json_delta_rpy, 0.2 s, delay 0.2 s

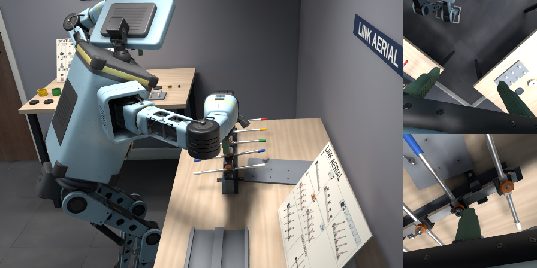R 393 -323 876, 0 1 -100, -71 -70 -1, 0. L 290 355 1136, 0 0 -100, 0 100 0, 110. Base. Camera -213 -1485 1628, 36 81 -46, 90 -43 -7

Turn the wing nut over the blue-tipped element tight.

{"right": {"position": {"x": 21.8, "y": 6.6, "z": -0.2}, "rotation": {"roll": -0.2, "pitch": -0.1, "yaw": 13.7}}}
